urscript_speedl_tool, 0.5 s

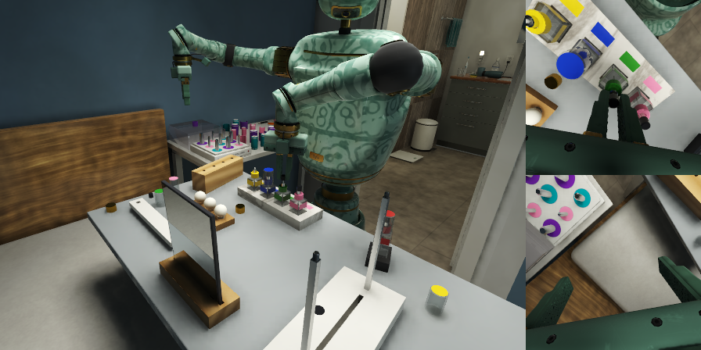R -285 219 1189, 1 100 0, 28 0 -96, 110. L 67 356 804, -1 100 -1, 95 1 -30, 13. Base. Camera 1275, 1 41 91, 100 -2 0

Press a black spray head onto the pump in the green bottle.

speedl(in_tool([0.000, 0.000, 0.000, 0.00, 0.00, 0.00]), a=5) # right
rq_move(0) # right
speedl(in_tool([0.001, 0.000, 0.017, 0.00, 0.00, 0.00]), a=5) # left
rq_move(255) # left
set_base([0.000, 0.000, 0.000])
